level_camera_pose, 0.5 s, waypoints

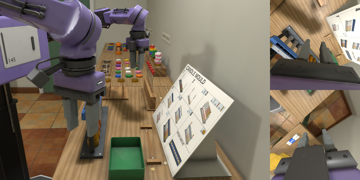R -108 243 413, 0 100 0, 91 0 -41, 42. L 14 244 944, 0 100 0, 76 0 -65, 31. Base. Camera 498, 1 35 94, 100 -2 0
R473561353500600500591500459042 L503561486500600500576500435031 B500500500

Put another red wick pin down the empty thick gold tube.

L524566520500600499576500435034
